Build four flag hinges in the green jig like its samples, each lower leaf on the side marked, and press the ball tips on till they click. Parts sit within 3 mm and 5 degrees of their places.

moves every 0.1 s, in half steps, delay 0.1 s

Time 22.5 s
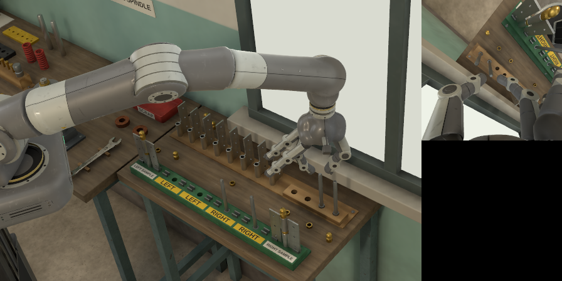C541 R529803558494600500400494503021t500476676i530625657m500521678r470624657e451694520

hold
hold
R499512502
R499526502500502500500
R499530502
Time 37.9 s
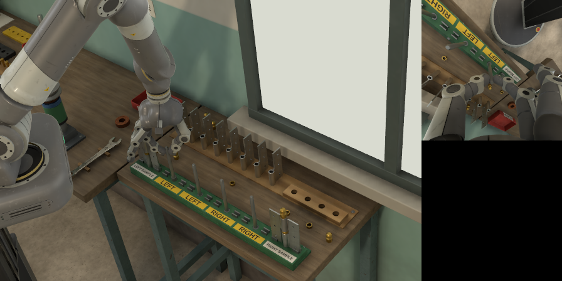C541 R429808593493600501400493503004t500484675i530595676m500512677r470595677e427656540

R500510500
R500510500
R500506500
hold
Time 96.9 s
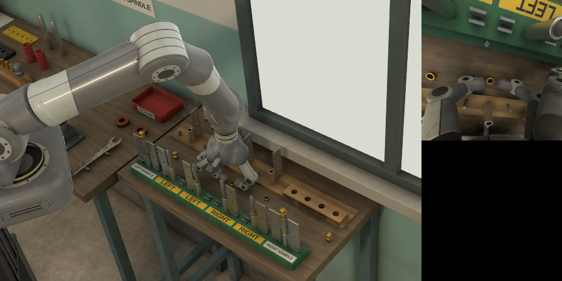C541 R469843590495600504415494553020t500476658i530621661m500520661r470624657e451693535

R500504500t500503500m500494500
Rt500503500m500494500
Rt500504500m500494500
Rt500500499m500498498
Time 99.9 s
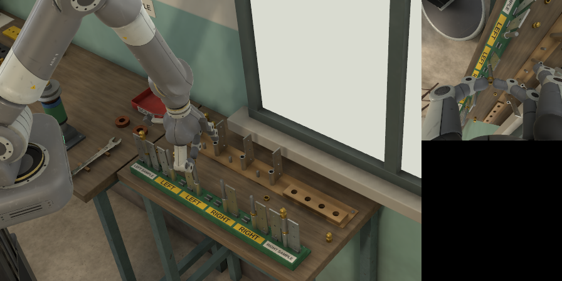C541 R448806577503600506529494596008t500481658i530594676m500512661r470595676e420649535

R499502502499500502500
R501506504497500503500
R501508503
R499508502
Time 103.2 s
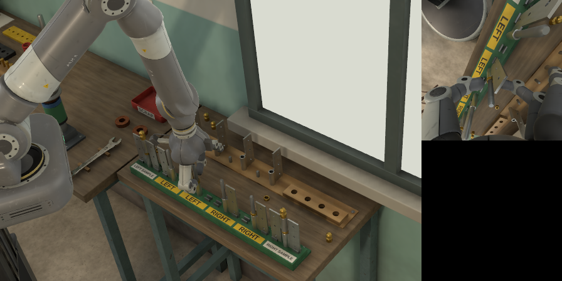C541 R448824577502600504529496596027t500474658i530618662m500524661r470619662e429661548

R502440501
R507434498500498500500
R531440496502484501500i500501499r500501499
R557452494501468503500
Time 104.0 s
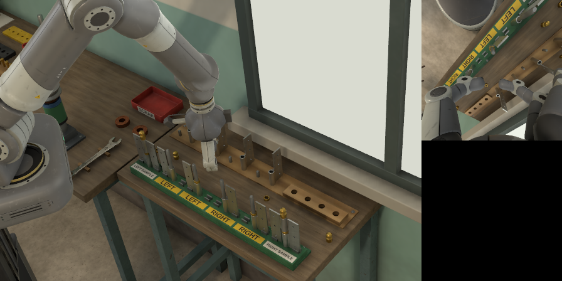C541 R464804576500600505495495600027t500474658i530624657m500524660r470625657e428656525

R585530493502440501500
R579546491502440501500
R566560493501440498500
R551570494501440498500
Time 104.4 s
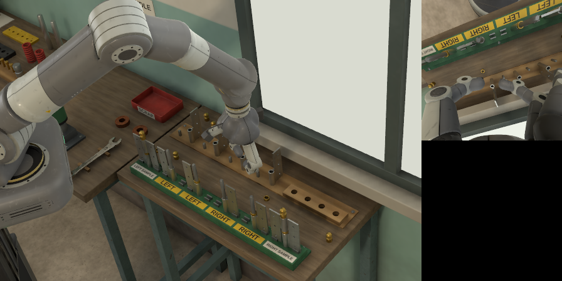C541 R483810574496600505451494587027t500474658i530624657m500524660r470625657e440671518

R535574497501446498500
R522572497501454498500
R513566500501468498500e525560500
R504556501501482498500e518548502
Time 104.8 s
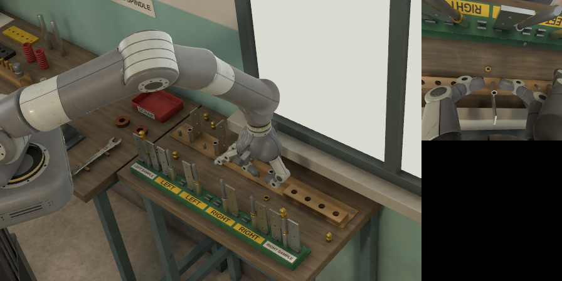C541 R492826573494600504420493559027t500474658i530624657m500524660r470625657e449688518

R500540500
R500524500
R500510500
R500504500500500500500
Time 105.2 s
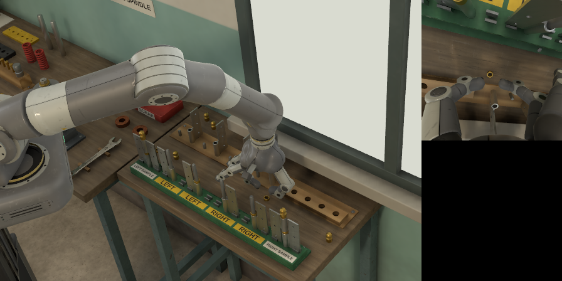C541 R493835573494600503415493553027t500474658i530624657m500524660r470625657e452695518

R500500500
hold
hold
R500512500
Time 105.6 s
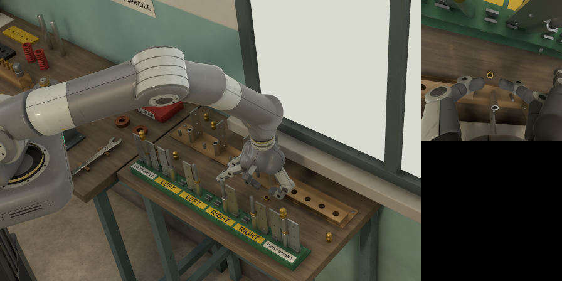C541 R492836573494600503415493553027t500474658i530624657m500524660r470625657e452696519

R500524500
R500528500
R498526499501500498500t500504500m500496500
R498520499t500505500m500495500
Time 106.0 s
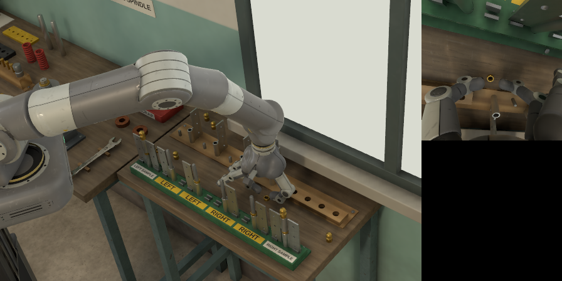C541 R493841573494600503415493553026t500474658i530624657m500524660r470625657e453699520

R500510500
R500506500t500504500m500495500
Rt500503500m500495500
R500502500t500503500m500495500
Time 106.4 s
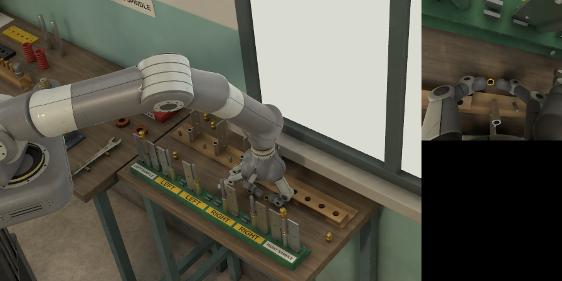C541 R492843573495600504415494553015t500479658i530624657m500518660r470625657e453701520

Rt500504500m500495500
Rt500501500m500499500
Rt500501498i500499501m500497498r500498501
R497498501t500501498i500495504m500496497r500494505
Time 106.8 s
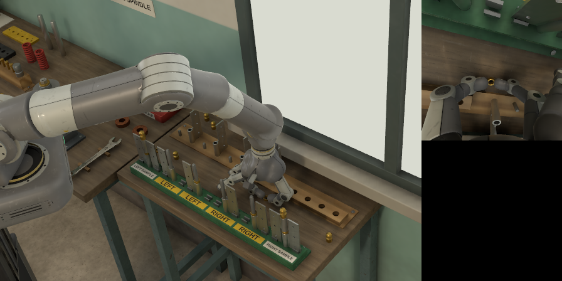C541 R493843573495600504415494553011t500481658i530624657m500515660r470625657e453701520

R498480499t500503498i500494505m500495497r500493506
R500456500500504500500i500494505m500496499
R498430499500514500500i500494505m500496499r500493505
R496412499500528500500t500504499i500493505m500495499r500493505
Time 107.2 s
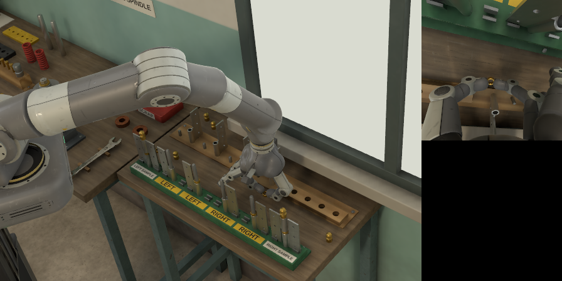C541 R492837573495600504417494555008t500481657i530618662m500513659r470618663e452697519

R493406495500542500500t500504498i500492506m500494497r500492505
R489406494499552502500t500505498i500492505m500493497r500492505
R486406493499556502500t500506497i500492505m500492496r500492505e460426486
R482406492501558503500i500492505m500491495r500493504
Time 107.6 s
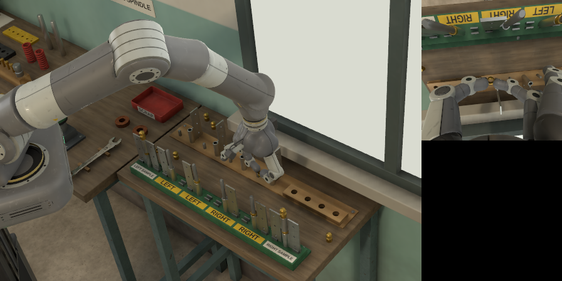C541 R490816572497600505440494580008t500482658i530609669m500513660r470608669e445680517

R477406488501558503500t500507497i500492505m500490495r500493504
R471408486499556502500i500492504m500489495r500493504
R463414483499556502500r500494503
R457420479499556502500t500507496i500496502m500489494r500495503
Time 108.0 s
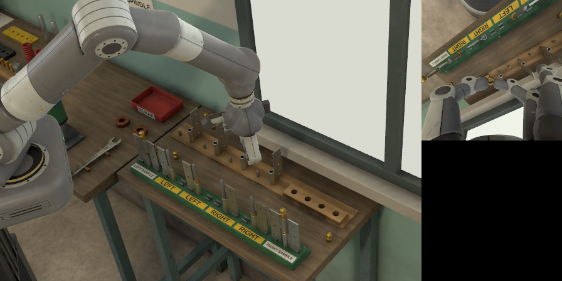C541 R485795569500600506481494598008t500482658i530599674m500513660r470600674e433662515

R450438474500554500500i500497501r500496502
R445462470500550500500
R446502473499546502500
R455540476499544502500
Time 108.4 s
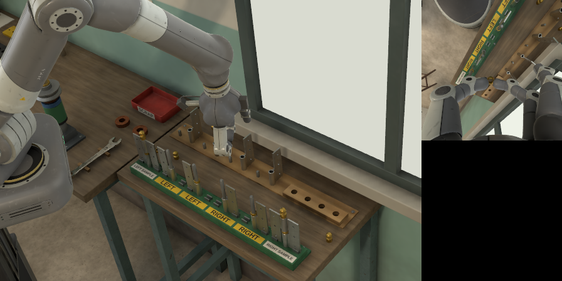C541 R473783563503600506522493597008t500482658i530595676m500513660r470595676e416647515

R470566483499542502500
R482574490499536502500
R491570497500524500500
R496558499500512500500
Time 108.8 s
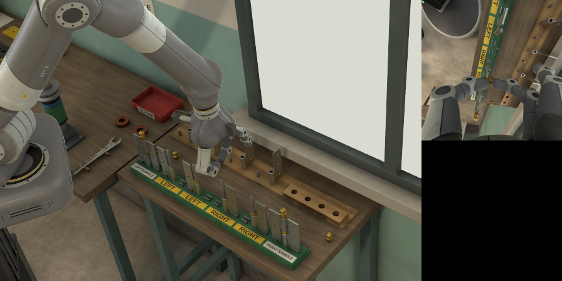C541 R467798560503600505550494586008t500482658i530595676m500513660r470595676e419648520

R498538499
R500522500
R500508500
hold
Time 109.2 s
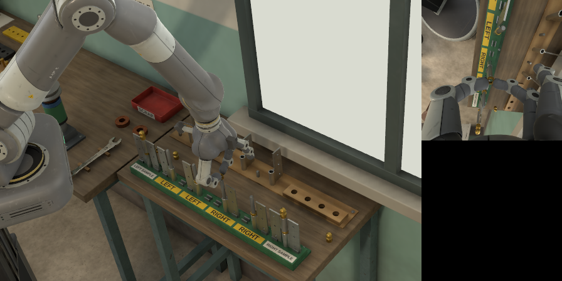C541 R467806560503600505553494585008t500482658i530595676m500513660r470595676e424652523

hold
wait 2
R500502500499500502500
R499506502499500504500
R499510502499500504500
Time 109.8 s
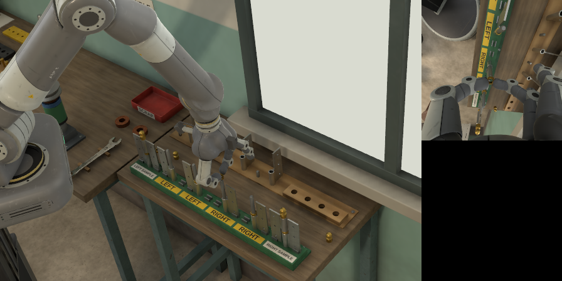C541 R467806560503600504553495585008t500482658i530595676m500513660r470595676e425653523

R500510500
R500510500
R500510500
R500508500
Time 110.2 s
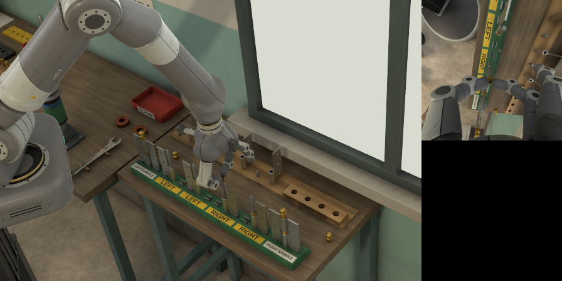C541 R467808560501600504553496585008t500482658i530595676m500513660r470595676e427655524

R500508500
R500506500
hold
hold
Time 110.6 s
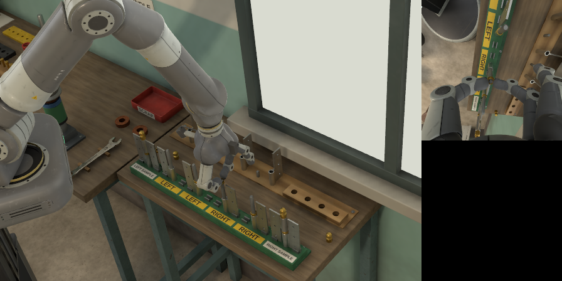C541 R467810560501600504553496585008t500482658i530595676m500513660r470595676e428656524

R500500500
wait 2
R500518500
R500536500
R500544500
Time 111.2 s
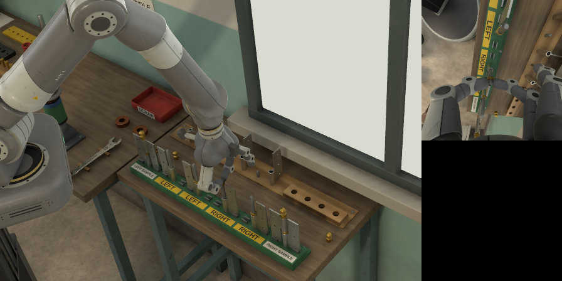C541 R467813560501600504553496585008t500482658i530595676m500513660r470595676e429657525

R500544500
R498536499
R500526500
R500518500
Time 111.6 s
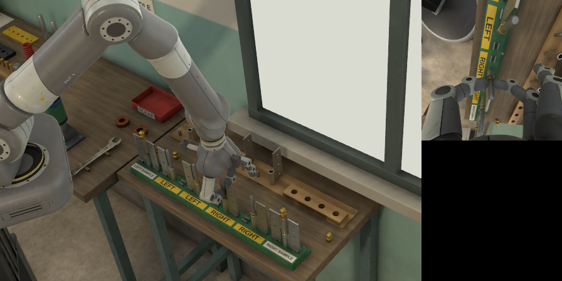C541 R467821560501600504553496585008t500482658i530595676m500513660r470595676e434663528

R500512500t500505497m500492495
R500508500t500502499m500497499
Rt500499500m500501500
Rt500498500m500502500
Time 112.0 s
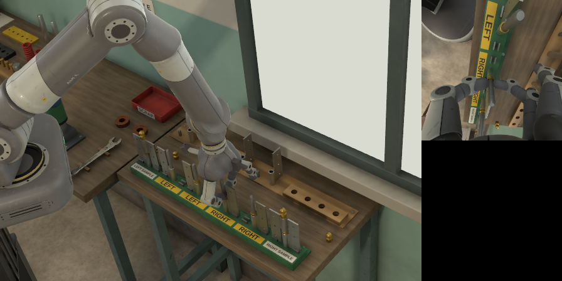C541 R467824560501600504553496585008t500482658i530595676m500513660r470595676e436665530

Rt500496500m500504500
Rt500495500m500505500
Rt500493500i500514493m500510500r500514492
R500500500i500517491r500517491
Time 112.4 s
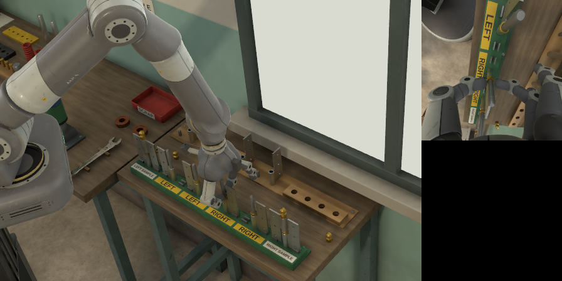C541 R467824560501600504553496585016t500478658i530595676m500517660r470596676e436665530

Ri500520488r500517490
Rt500499500i500516489m500502500r500516489
R500494500i500512491r500513490
R500474500i500507494
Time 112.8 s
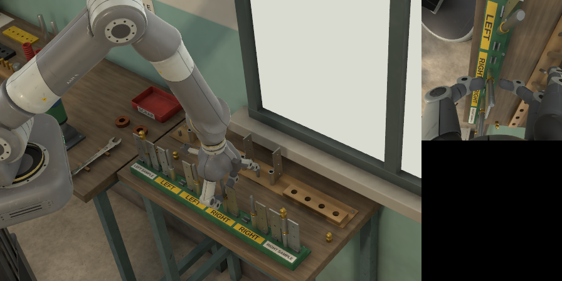C541 R467824560501600504553496585027t500474658i530619662m500524660r470618663e436665530

R500454500r500504496
R498440499i500502498r500502498e470464471
R494438504500498500500
R484446522500492500500i500501499
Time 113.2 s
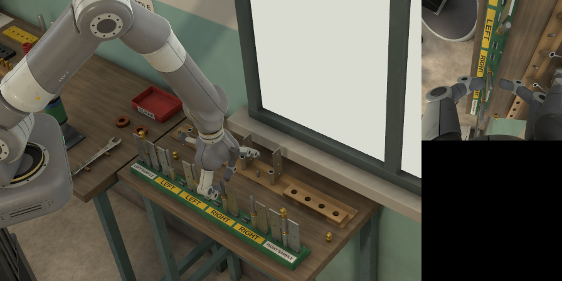C541 R467813561502600504553496585027t500474658i530624658m500524660r470624658e431659526

R470456543500484500500
R456464559502466501500
R450468565503452499500
R449474567504446499500
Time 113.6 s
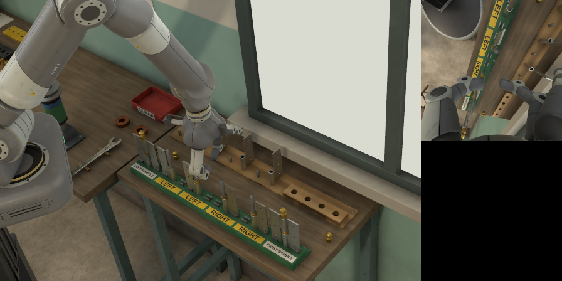C541 R459803571501600505535495594027t500474658i530624657m500524660r470624657e424652527

R449480569504442501500
R449486567504442501500
R449488569506442502500
R449492569506442502500
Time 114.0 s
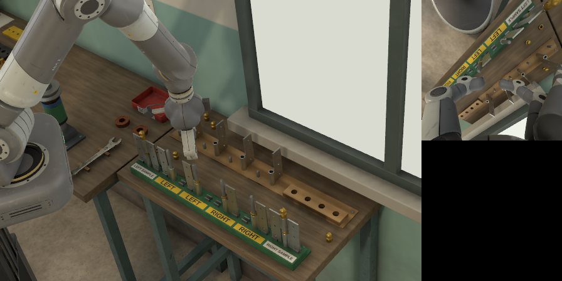C541 R447799586499600508491492599027t500474658i530624657m500524660r470624657e421650529

R449496567506442502500
R451500570506442502500
R449504569503444503500
R449510569503442503500
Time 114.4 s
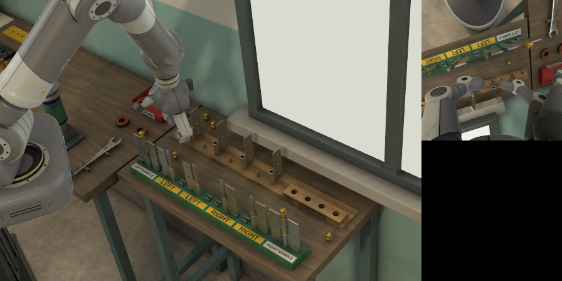C541 R436798602493599510448488584027t500474658i530624657m500524660r470624657e425653533

R449518569505442504500e535542533
R450526565505442504500e538550538
R453534562503442503500e536554548
R457544557503444503500
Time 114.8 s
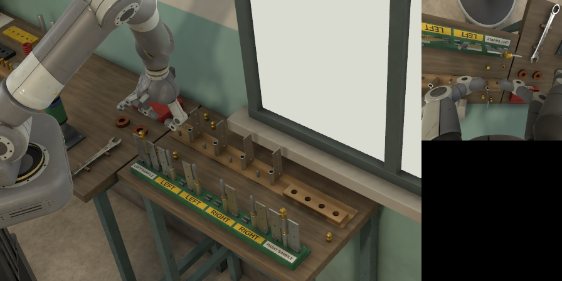C541 R424803617487599507416485552027t500474658i530624657m500524660r470624657e432662542

R460552554503444503500
R465560545502444505500
R473568535501446504500
R483576526501452503500
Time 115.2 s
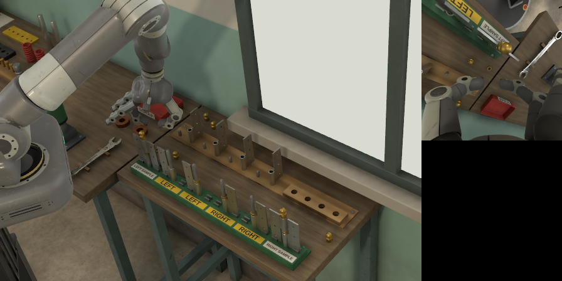C541 R416816628481598501402481511027t500474658i530624657m500524660r470624657e439677555

R488576517501462503500
R493568508502478501500
R497554503502492501500
R498536499
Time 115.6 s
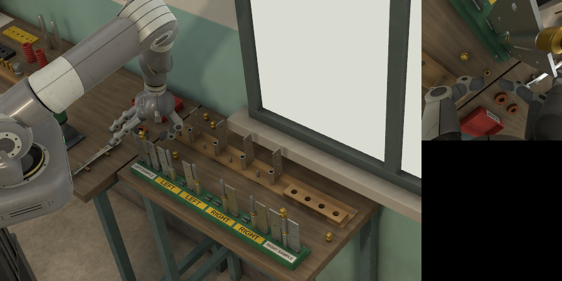C541 R413832631480598497403479486027t500474658i530624657m500524660r470624657e442692565

R500520500501500498500
R500506500
hold
hold
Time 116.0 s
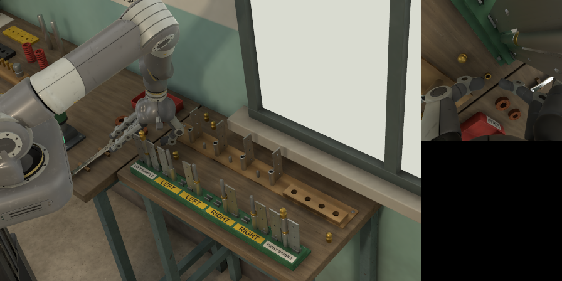C541 R413836631480598497403480486027t500474658i530624657m500524660r470624657e442696568

hold
hold
R499512504
R496526505
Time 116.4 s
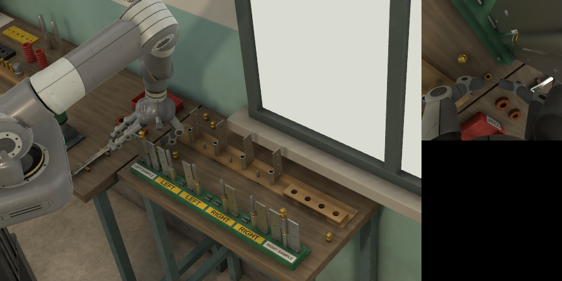C541 R413836631480598497403480486027t500474658i530624657m500524660r470624657e442696567

R497530503
R499526502t500504500m500495500
R500518500502500501500t500505500
R498512499t500505500m500495500
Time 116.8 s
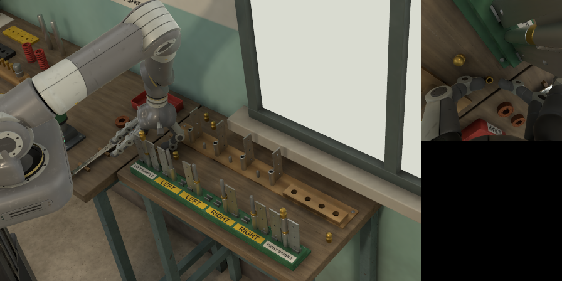C541 R413842632480598497403480486023t500475658i530624657m500522660r470624657e442700570

R500508500t500504500m500495500
R498508499t500503500m500495500
Rt500503500m500495500
Rt500503500m500495500
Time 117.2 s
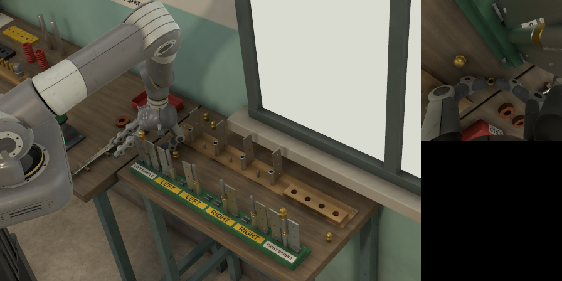C541 R413843632481598498403481486013t500479658i530624657m500516660r470624657e442701570

Rt500504501m500495500
Rm500499500
Rt500501499i500499501m500496497r500499501
Rt500501498i500495505m500494496r500495504
Ri500493506m500494497r500493506
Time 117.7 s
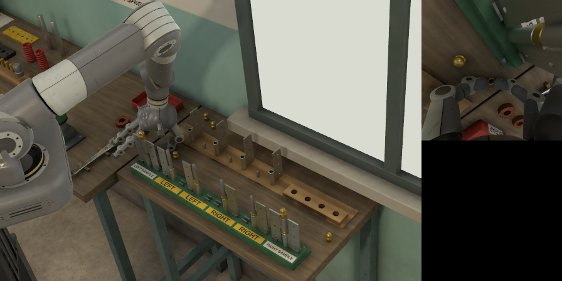C541 R413843632480598498403480486009t500482658i530624657m500514660r470624657e442701570

Ri500493506m500495498r500493506
Rr500493505
R499502497i500496503r500496503
R499484497t500502500r500497502
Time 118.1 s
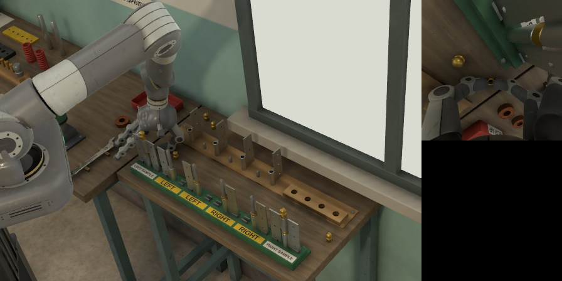C541 R413843632480598498403480486009t500481657i530617663m500513659r470616664e442701570

R499458497r500497502e502476482
R501430496500496500500t500503499i500497502m500495498
R503410492500492500500t500505498i500496502m500494498r500495503
R505400487500490500500i500495503r500495503
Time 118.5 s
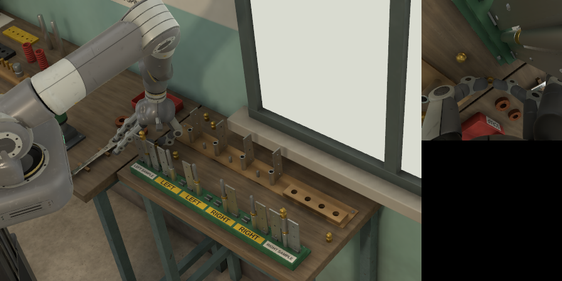C541 R413834631480598498403480485008t500480658i530614666m500512659r470612667e442695567

R510400478498488499500t500506498i500494504m500493497r500494504
R514406465497488501500t500506497i500493505m500491495r500494504
R519412452499488502500t500507497i500492505m500490495r500493504
R526426437500488500500m500489494e493446423
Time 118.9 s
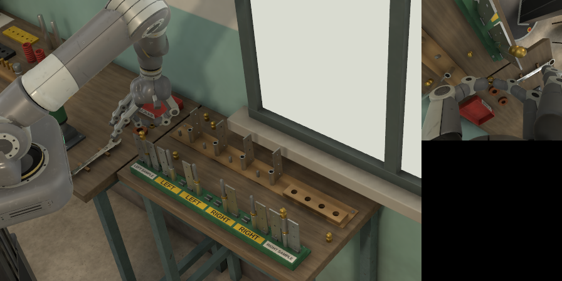C541 R415812627481598496405481477008t500481658i530607670m500512660r470606671e439679556

R532440424500486500500t500507496i500496502r500495503
R536462415499486502500i500496502m500488494r500494503
R538484409497488501500
R535502417497490501500i500496502
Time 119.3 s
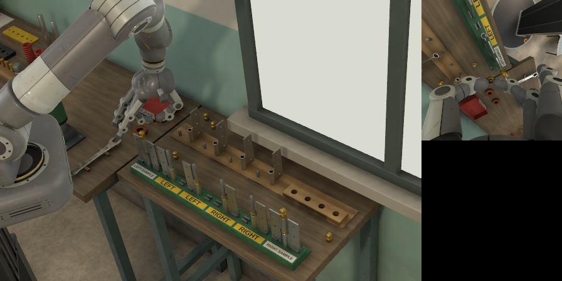C541 R422799610482598495408481467008t500481658i530601674m500512661r470599675e437668538

R530512430498492499500
R521522450
R512526470i500498501r500498501
R506524487
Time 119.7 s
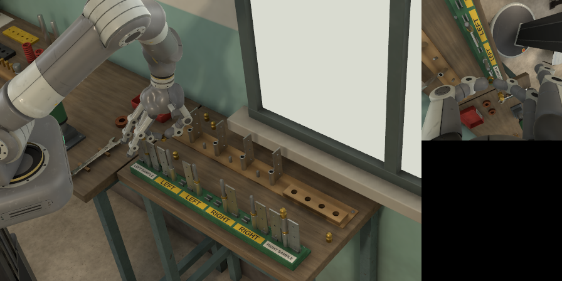C541 R428801595482598493410481461008t500481658i530597675m500512661r470596676e437665528

R501520496500500500500
R500512500
hold
hold
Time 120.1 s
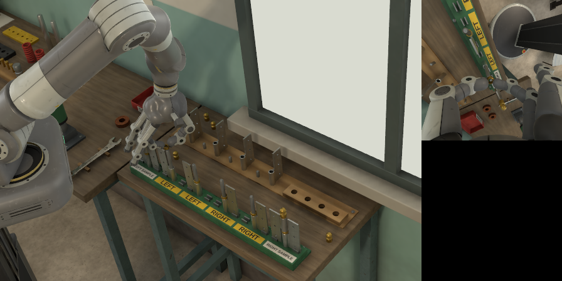C541 R429806593482598493410481461008t500481658i530596676m500512661r470595676e438668528

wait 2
R500502500
R500504500496500499500
R500508500
R499510502
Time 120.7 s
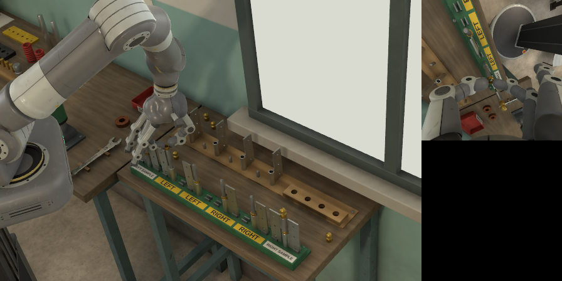C541 R429806593483598492410481462008t500481658i530596676m500512661r470595677e438668529

R500510500
R501508498
R500508500
R500510500
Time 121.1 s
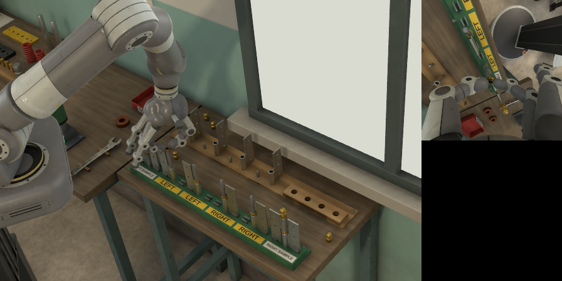C541 R429808593483598491410481462008t500481658i530596676m500512661r470595677e439669531

R500508500
hold
hold
hold
R500518500
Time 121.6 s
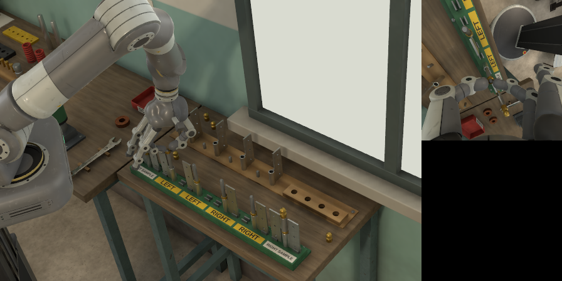C541 R429810593483598491410481462008t500481658i530596676m500512661r470595677e440670531

R500536500
R500544500e517530512
R500546500e519534513
R498538499e515528512
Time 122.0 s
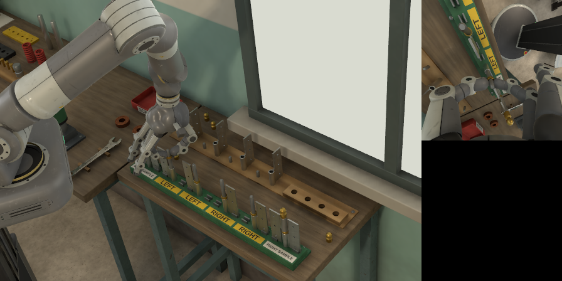C541 R429816593483598491410481462008t500481658i530596676m500512661r470595677e442674533

R498526499
R498520499
R500514500t500506497i500499500m500491495
R500510500t500502499m500497498
